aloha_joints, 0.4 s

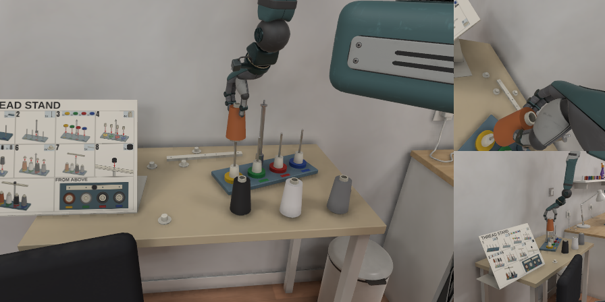R joints 25 54 119 -31 0, 511 -192 1024, 0 0 -100, 91 -42 0, 37, tips 16 21 124, 24 73 125, 7 74 125. Torso joints 929. Base. Camera 22 497 1309, 54 -72 -44, -79 -61 3
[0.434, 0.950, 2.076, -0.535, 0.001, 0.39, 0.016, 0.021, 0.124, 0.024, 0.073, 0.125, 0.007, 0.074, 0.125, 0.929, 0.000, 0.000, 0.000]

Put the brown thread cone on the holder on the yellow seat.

[0.433, 1.034, 2.028, -0.571, -0.004, 0.23, 0.017, 0.031, 0.122, 0.023, 0.067, 0.124, 0.007, 0.069, 0.124, 0.929, 0.000, 0.000, 0.000]
